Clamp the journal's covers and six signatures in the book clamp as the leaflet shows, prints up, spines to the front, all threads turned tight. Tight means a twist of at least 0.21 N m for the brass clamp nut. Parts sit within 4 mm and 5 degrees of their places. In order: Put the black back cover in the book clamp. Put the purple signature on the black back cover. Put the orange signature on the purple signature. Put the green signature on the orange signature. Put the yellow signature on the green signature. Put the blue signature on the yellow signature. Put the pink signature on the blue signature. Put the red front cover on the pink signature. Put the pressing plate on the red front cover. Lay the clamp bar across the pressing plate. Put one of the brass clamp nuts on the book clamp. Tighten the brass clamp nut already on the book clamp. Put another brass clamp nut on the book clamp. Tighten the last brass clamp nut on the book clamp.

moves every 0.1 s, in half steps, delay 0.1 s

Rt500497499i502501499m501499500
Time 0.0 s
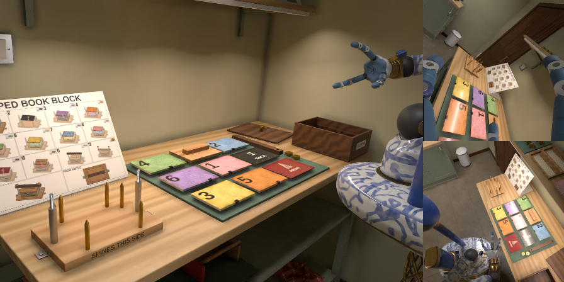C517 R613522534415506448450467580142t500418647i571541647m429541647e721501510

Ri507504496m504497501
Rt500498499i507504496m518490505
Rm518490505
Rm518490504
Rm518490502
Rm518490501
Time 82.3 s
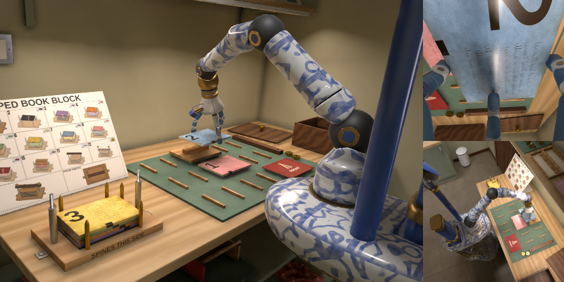C517 R508591575519595523474483595096t500430647i572540645m487508647e536497497

R454484403
R455484404
R455482404497502500500
R455482404
R455482404
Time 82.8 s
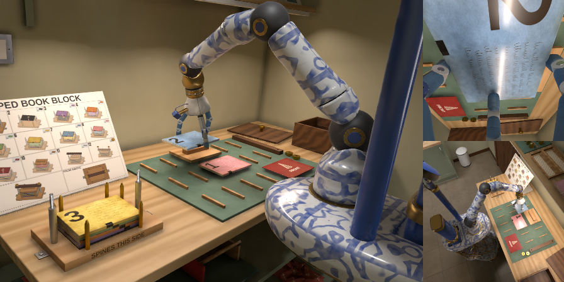C517 R495587549519596522475483595096t500430647i572540645m487508647e535491482

R453482404
R454482403
R455484404
R455484407499502501500
R454484406
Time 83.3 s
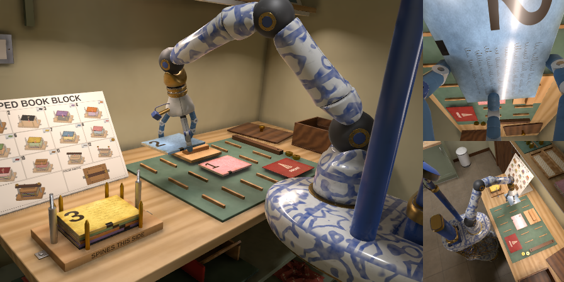C517 R483582523519596522475484595096t500430647i572540645m487508647e535490470

R455484404
R454484403
R454486403
R454490403e481520458
R455492404499502501500
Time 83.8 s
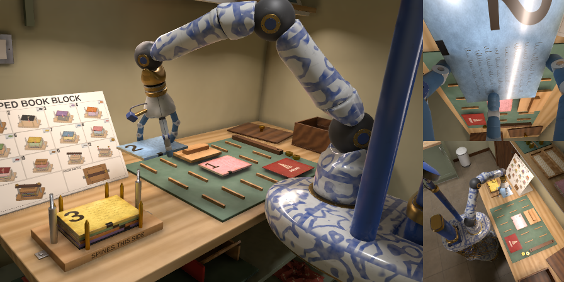C517 R471578497519596521476484596096t500430647i572540645m487508647e532492459

R454496403
R454498406
R454498406
R454500403497502500500
R454506403
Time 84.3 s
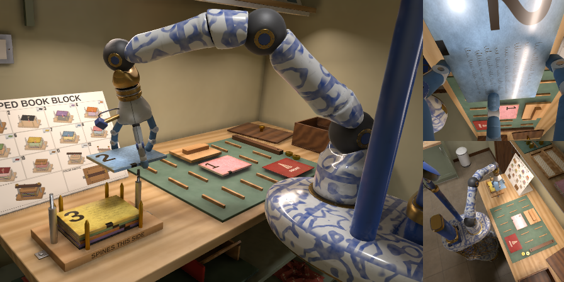C517 R458577471519596521477484596096t500430647i572540645m487508647e525502450

R457516411
R468538429
R479556456
R489556479
R495546493
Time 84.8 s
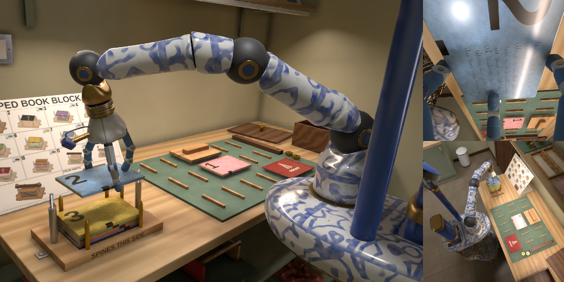C517 R450586452520596520477484596096t500430647i572540645m487508647e518516445

R501526499
hold
hold
hold
hold
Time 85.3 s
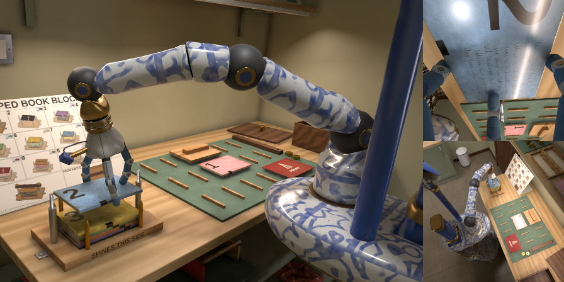C517 R449591452519596520477485596096t500430647i572540645m487508647e517517445

hold
R500516500501504501500
R501534499504506501500
R501544499
R501546499
R500544500
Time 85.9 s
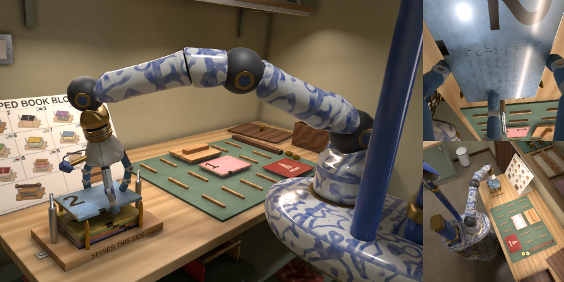C517 R450598452519596521480483596096t500430647i572540645m487508647e516520444

R500534500
R500518500
R500506500
hold
hold
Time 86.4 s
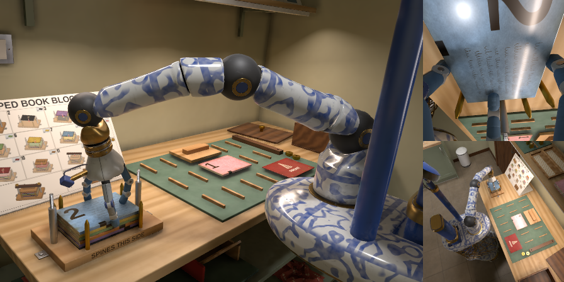C517 R449604452519596521480483596096t500430647i573540645m487508647e516522443

R501500501
R503500503
hold
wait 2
R501502501t500502502i505503497
Rt500499501i508505496
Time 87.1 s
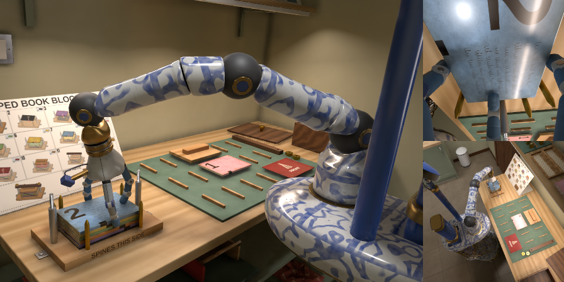C517 R450604452519596521480483596097t500430647i573541644m487508647e516521443

Rt500500501i508505495
Rt500497500i505503497m499500500
Rt500496500i499499501
Rt500494499i496497503m498500500
Rt500494499m498500500
Rt500494498
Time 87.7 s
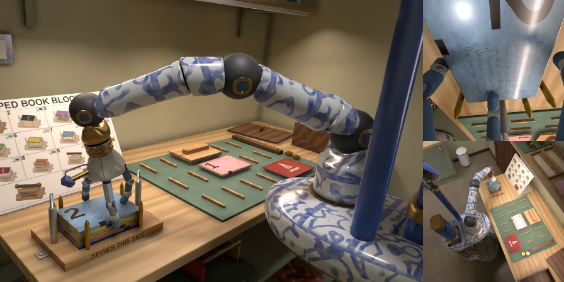C517 R450604452519596521480483596104t500424648i578543642m487507646e516521443

Rt500495499i498499501m498501501
Rt500495498
Ri499500500m500501501
Rt500496499m501501501
R500496500t500495498m503501501
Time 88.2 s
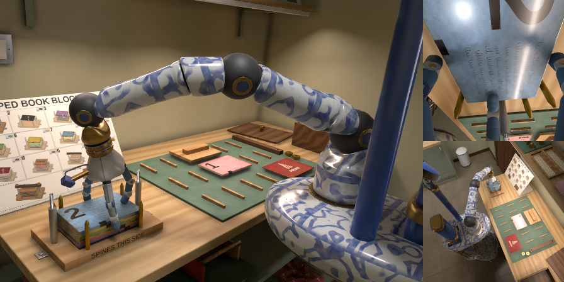C517 R450604452519596521480483596108t500416645i576542643m486508647e516521443

R500476500t500495499
R500452500t500494498m502500500
R500426500t500495498i500501501m500499499
R502408504m499499499
R512406517499500507500t500500499
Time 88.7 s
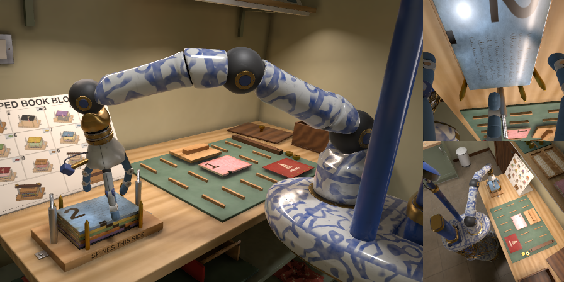C517 R450592452519596521480483596113t500408643i576543643m488508647e518515444

R524414533499500516500t500502501
R537440548501500525500t500502501m499500500
R545468561501500531500t500502501
R552484567503498535500t500501500e597404511
R555490570504498537500
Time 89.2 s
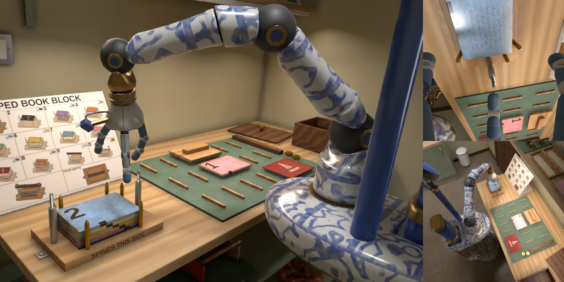C517 R457576464498598521484479596112t500410643i576543644m487508647e539488447

R556494569507498534500
R555496570510500534500
R552498570513500533500
R554498569515502533500
R554500572518502530500
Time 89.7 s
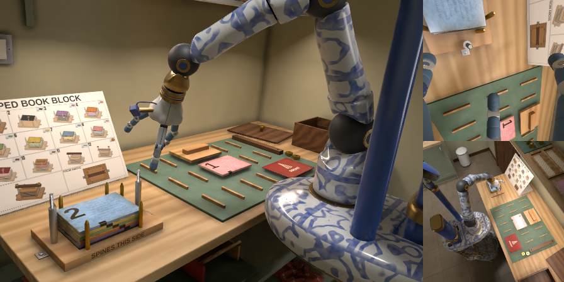C517 R471575483467590529492467594112t500410643i576543644m487508647e562474453

R555502573521502528500
R558506576521504522500
R558506578523506513500
R558504584523508502500
R558504587521508492500
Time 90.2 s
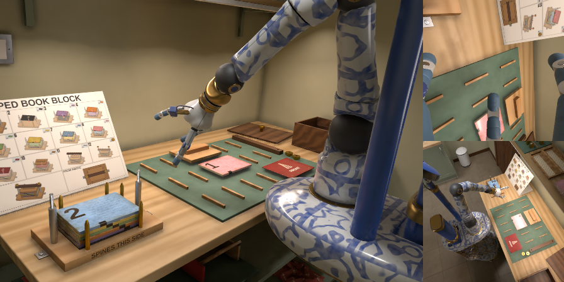C517 R486575504452575545503450587112t500410643i576543644m487508647e568475443

R559508590516508482500
R554512586510508474500
R550514582503506467500
R547514576497504465500
R544516571494504465500
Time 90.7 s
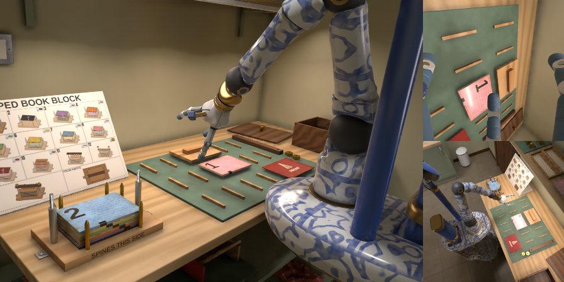C517 R501579527471579554496443582112t500410643i576543644m487508647e564473457

R541518568490504466500
R542522569487502467500
R545526572483500468500
R545528569479500470500
R545530572478500471500
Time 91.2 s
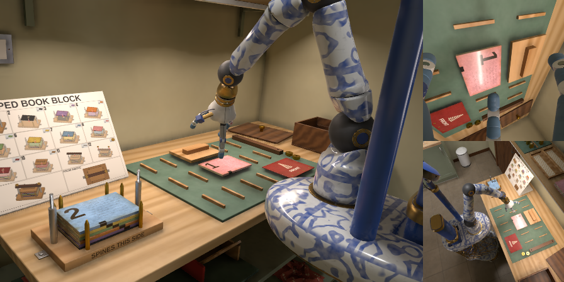C517 R514585545498590544481457588112t500410643i576543644m487508647e556476475

R547534573476500473500
R548536575475500474500
R548540572478500480500
R545546566483498487500
R530544544491498492500
